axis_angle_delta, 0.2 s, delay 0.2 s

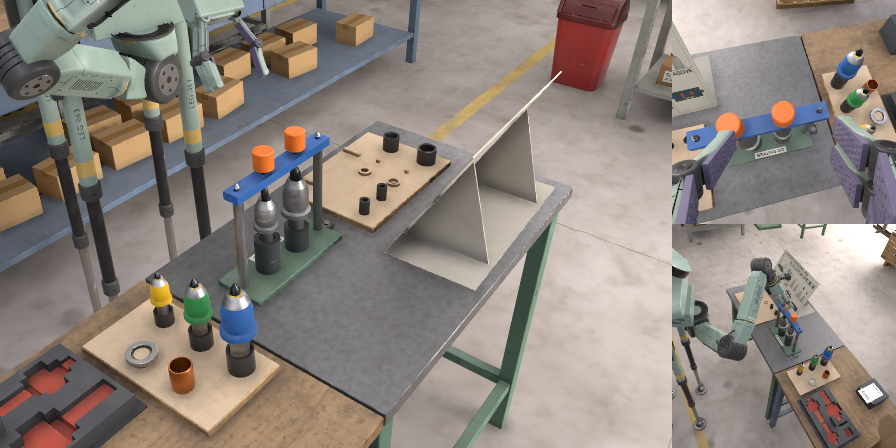R 669 -26 1168, 55 2 -83, 7 -100 2, 80. Base. Camera 1595 -533 1633, -64 49 -59, 60 80 2

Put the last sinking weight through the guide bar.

done
